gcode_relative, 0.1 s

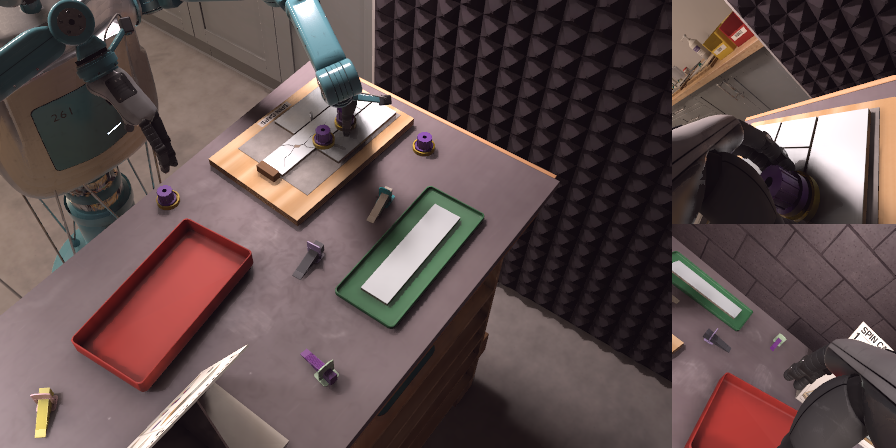R 508 -28 249, 0 0 -100, 100 0 0, 96, tips 15 -12 123, 21 106 124, 4 106 125. L 541 384 45, -1 1 -100, 77 -63 -1, 48, tips 15 -14 124, 23 -77 125, 6 -77 125. Base. Camera 1371 -374 1130, -47 40 -79, 69 73 -3

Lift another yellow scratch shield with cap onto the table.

T2 G91 G1 X0.0 Y0.0 Z0.0 A0.0 B0.0 C0.0 S29.9
T2 M100 (index) 0.0 1.9 0.0
T2 M100 (middle) 0.0 1.8 0.0
